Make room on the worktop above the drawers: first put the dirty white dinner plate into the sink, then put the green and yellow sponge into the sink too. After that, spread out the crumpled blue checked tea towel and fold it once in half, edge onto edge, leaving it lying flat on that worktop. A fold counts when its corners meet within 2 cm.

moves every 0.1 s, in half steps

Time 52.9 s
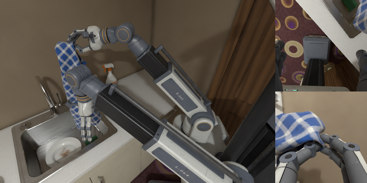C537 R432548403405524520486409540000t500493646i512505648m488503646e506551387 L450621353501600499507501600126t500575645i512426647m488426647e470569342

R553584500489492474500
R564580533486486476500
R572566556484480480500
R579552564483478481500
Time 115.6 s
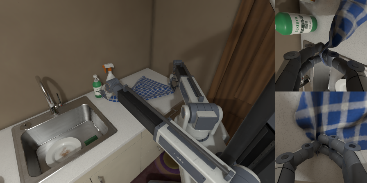C537 R582686515500600500420500560000t500491644i512502645m488503645e581625490 L438659454458574553549567445000t500507644i512498646m488498646e479614402

Ri500479488
Rt500527483m500479488
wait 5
R502486497502500501500 L505488491497500498500
R503468495504502500500 L512476482494500494500
R506438490509504500500 L521458466488500489500
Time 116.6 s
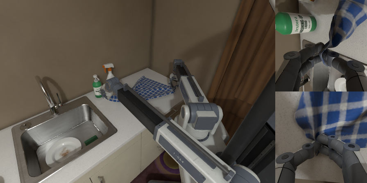C537 R582684515500600501420499560000t500492643i512501644m488502645e581623489 L439657453459576551550565443000t500507644i512498646m488498646e479612401

R510412487512506500500 L529442452483500486500
R515396481511508497500 L535430442484502484500
R519392478510510494500 L540426435488502484500
R523394471510510490500 L543424430494504485500
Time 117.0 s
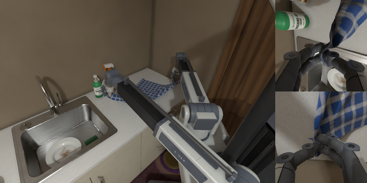C537 R585665512503600509424496564000t500492643i512501644m488502645e582607482 L445645442468584543556554437000t500507644i512498646m488498646e481597396

R528398470510512487500 L546424429501506489500
R530402466508512486500 L545424427505506491500
R530404466508512486500 L547424428507506492500
R531406465507510483500 L547424428508506490500
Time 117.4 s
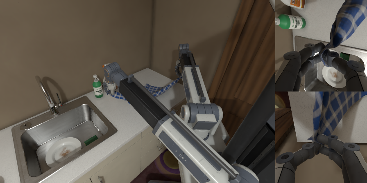C537 R591645506513598514429499570000t500492643i512501645m488502645e581592473 L455630427475585546557551436000t500507644i512498646m488498646e486584381

R531404465507510483500 L545426427508506490500
R530404466507512483500 L544426428508506490500
R532404467509512484500 L544426428509506491500
R533406466509512484500 L547424428509506491500
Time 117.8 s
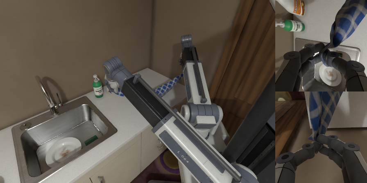C537 R597626499525595518435503576000t500492643i512501645m488502645e580578466 L464615413482584552558552437000t500507644i512498646m488498646e491573365

R533404466507512483500 L546426425508506490500
R531404465507512483500 L547426428508506490500
R530404466507512483500 L545426427508506490500
R531406465509512484500 L545424427508508490500
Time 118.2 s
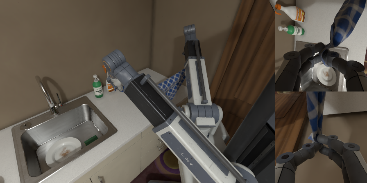C537 R604607492537591520442506581000t500492643i512501645m488502645e580565459 L473600399490581557558552437000t500507644i512498646m488498646e496563349

R532406467509512484500 L545424427508508490500
R533406466509512484500 L544426428508506490500
R532406467507510483500 L546426429507506492500
R530408466506510485500 L543430430507506492500
